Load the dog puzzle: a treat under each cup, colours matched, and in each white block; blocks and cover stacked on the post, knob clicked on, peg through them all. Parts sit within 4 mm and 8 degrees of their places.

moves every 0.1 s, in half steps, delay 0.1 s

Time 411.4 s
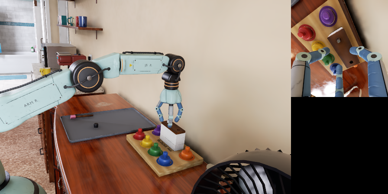C518 R529597471505600503585498447054t500466647i531518647m470517647e450547430

R397480550t500508498i491495497m509495498
R384490555501496498500t500502500i498499500m501499500
R384496555502496497500t500505499i494496499m506497499
R382500557504496498500t500500501i500500501m500500501
R384500555504496498500t500503499i496498499m504498499
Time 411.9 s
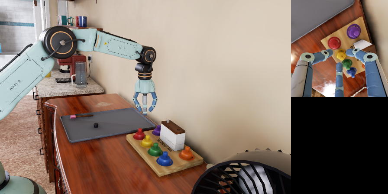C518 R500593486508600505586496449036t500474646i523513646m478513646e428521433

R382500557504496498500t500499501i501501501m499501501
R384500555502496497500
R386500555502496497500i502501501m498501501
R384498558504496498500t500499500
R385500556504496498500
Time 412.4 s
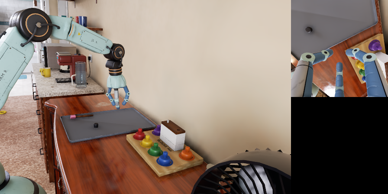C518 R468593501511599509588494453037t500473647i523514647m477513646e407510434

R386508555503496500500
R401536548501496498500
R420564540
R450582523
R478584509502500501500
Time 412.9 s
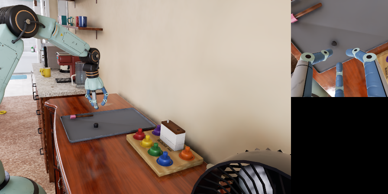C518 R441603514513599510589493455037t500473647i523514647m477513647e394508438

R496568502
R501544498
R501522498
hold
hold
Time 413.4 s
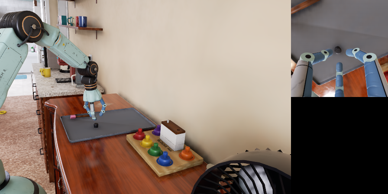C518 R440616515512599511589494455038t500473647i523514647m477513647e395512443

hold
R500518500
R501534498
R501542498
R501542498
R498536499
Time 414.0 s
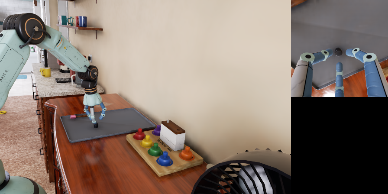C518 R441622514512599511589494455038t500473647i523514647m477513647e396513446

R498526499
R500514500
hold
R500500500
hold
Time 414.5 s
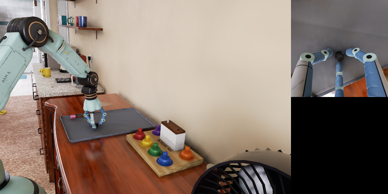C518 R440628514512599511589494455038t500473647i523514647m477513647e397516448

Rt500506500i495497500m505497500
Rt500512500i490494500m510494500
Rt500512500i489494500m510494500
Rt500502499i498498499m502499499
Rt500504497i494496496m506497496
Rt500508496i489493493m511494494
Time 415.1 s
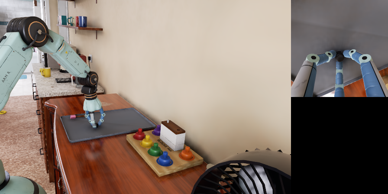C518 R440628514512599511589494455022t500481647i517510647m484509647e397516448

R500498500t500511496i486492493m513493494
R500488500t500508497i489494495m510494496
R506476499t500506497i492495496m507496497
R524462491
R547452480
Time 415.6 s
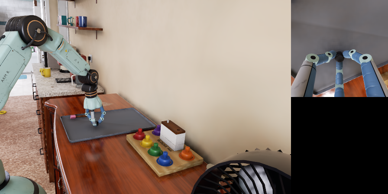C518 R441624514512599511589494455019t500482646i515509646m485508646e397515447

R576452472
R596458465
R607462460
R611464458
R612464457
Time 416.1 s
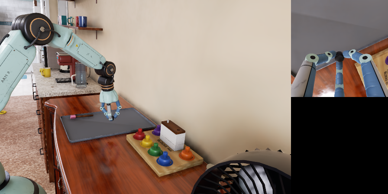C518 R465612505512599511589494455019t500482646i515509646m485508646e405513440

R611464458
R611466458t500507497i491494496m508495496
R610466460
R611464458t500509496i490493495m510494495
R611464458t500507497i492494496m508495496
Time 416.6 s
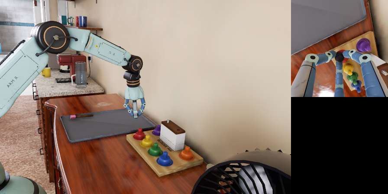C518 R496602493512599511589494455019t500482646i515509646m485508646e421518436

R608466459
R604468461t500509496i490493495m509494495
R596472465t500510496i489493494m511494494
R579482472i488492494m511493494
R553496480t500510495
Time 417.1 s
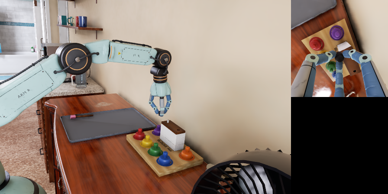C518 R524593483512599511589494455019t500482646i516509646m485508646e440533433

R530506490
R512506497t500509496i490494495m509495495
Rt500507497i492495496m507496497
R500500500
hold
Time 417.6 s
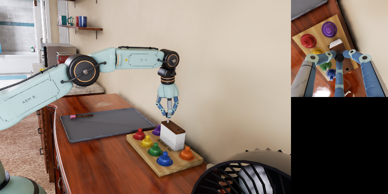C518 R530594480512599511589494455019t500482646i515509646m485508646e447542432

R500502500502500501500
R503512500508500506500
R506522499512500511500
R504524498508500509500
R503522500
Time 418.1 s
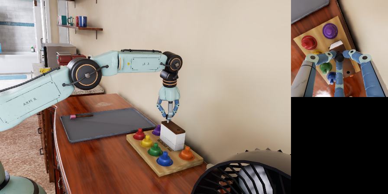C518 R530597480507598516589501455019t500482646i515509646m485508646e449545431

R500512500
hold
hold
R500500500
Ri493494496m507495496
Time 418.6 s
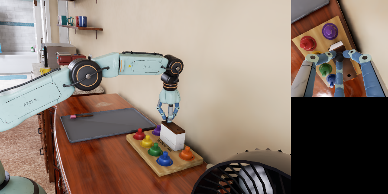C518 R530599480507598517589502455019t500482646i515509646m485508646e449545430

Rt500505498i495495497m506496497
Rt500502499i498498499m502499499
Rt500499500i501501500m499501500
Rt500497500i502502500m497502500
Rt500496500i503502500m496502500
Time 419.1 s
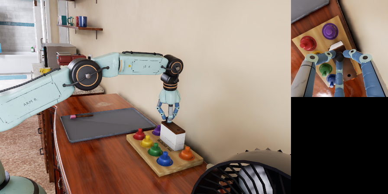C518 R530599480507598517589502455022t500481646i517510646m484509646e449545430

hold
Ri502501500m497502500
Rt500499500i502501500
hold
Rt500499500
R500498500
R499488502497500498500
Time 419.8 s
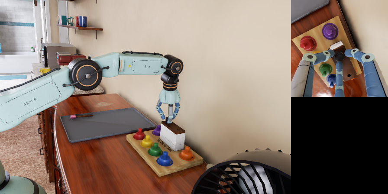C518 R530599480507598517589502455031t500477646i520512646m479511646e449545431

R499476502494500495500
R496474502490502490500
R496480502487502488500
R496488502
R500496500497500498500
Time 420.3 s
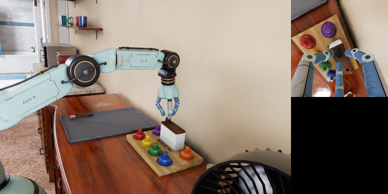C518 R530594480513599510589493454031t500476646i521512646m479512646e446542433

hold
hold
Rt500504500i496498500m503498500
hold
Rt500504500i496498500m503498500
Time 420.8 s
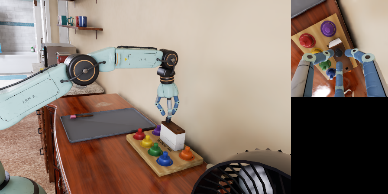C518 R530594480514599508589491455030t500477646i520511646m480511646e446542433

Rt500504500i496498500m504498500
Rt500504500i496498500
Rt500504500i496498500m504498500
Rt500504500i496497500m504498500
Rt500504500i496497500
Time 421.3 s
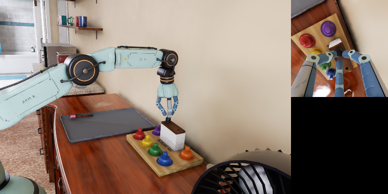C518 R530594480514599508589491455017t500484646i514508647m485508646e446542433

Rt500504500i496497500m504498500
Rt500504500i495498500m504498500
Rt500504500i495498500m504498500
Rt500504500i495497500m504498500
Rt500504500i496497499m504498500
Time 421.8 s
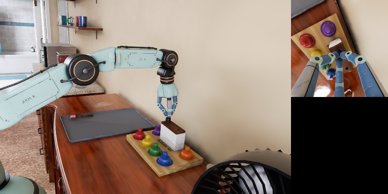C518 R530594480514599508589491455004t500490646i508505647m490506646e446542433

Rt500505500i497498499m504498500
Rt500503500i498499499
R500506500t500504498i493496497m505497497
R500514500t500505497m506496496
R500514500i493495496
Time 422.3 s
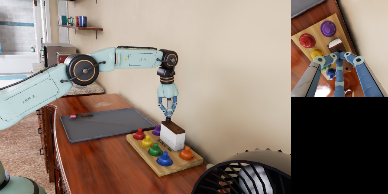C518 R530595480514599508589491454000t500493647i506504648m493504647e446542433

R500514500
R500518500t500517490i477486483m521488485
R502524501t500529479i464479464m534480467
R503528502t500535470i458475450m540477454
R504532501t500534471m539477455
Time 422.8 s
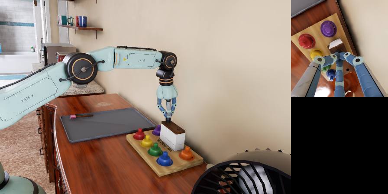C518 R529596480515598509589491455000t500494646i505504647m495504646e445541433

R506534499i460476452m539477456
R506534499t500533472
hold
hold
R506524499
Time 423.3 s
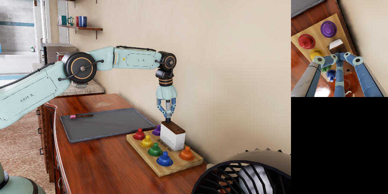C518 R529596480515598509589490455000t500495645i504504646m495503645e445540433

R506512499
R506504499
R506496499
R503494500
R500494500
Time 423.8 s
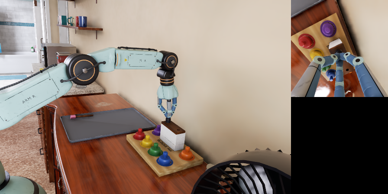C518 R530596480514599508589491454000t500495645i504504647m495503645e446542433

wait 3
Rt500532473i460476453m538478457
Rt500522483i470481469m529483472
Rt500499496i494496491m505496493
Rt500482501i515508500m486507501
Rt500481502i517510501m483509502
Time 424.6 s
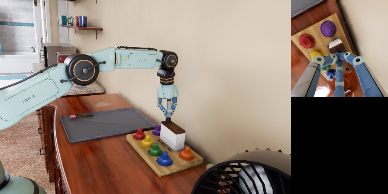C518 R530595480514599508589491455000t500493645i505503646m494503645e446542433

hold
Rt500494501
Rt500499500m498502500
Rm500501500
R500506500i499500500
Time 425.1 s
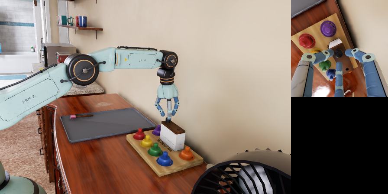C518 R530595480514599508589491455034t500475647i522513647m478512646e446542433

R500514500i499500500
R500518500t500501500i499499500m501500500
R500516500
R500512500
R500508500
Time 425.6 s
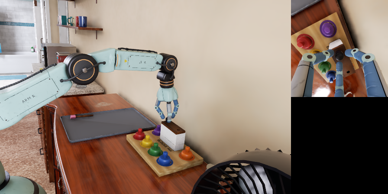C518 R530599480514599508589491455032t500476646i521512647m479512646e446541433

hold
hold
hold
Rt500512500i490494500m510494500
hold
Rt500502499i496498499m503498499
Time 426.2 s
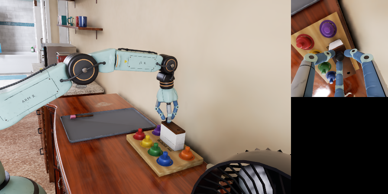C518 R530599480514599508589491455022t500482647i517510647m483510647e445541433

Rt500505496i490494494m508495495
Rt500512492i482490488m516491489
Rt500516492i479488486m520489487
R500498500m519490488
R500496500i480488487
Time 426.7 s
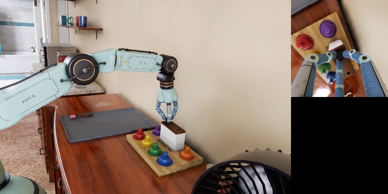C518 R530600480514599508589491455018t500483645i515509646m485508645e446541433

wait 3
Rt500511495i485491491m514492492
R500498500t500504499i495497498m505497498
Rt500499500i501501500m499501500
Rt500497500i503502500m498502500
Rt500495500i504502500m496502500
Rt500494500i505503500m495503500
Rt500496500
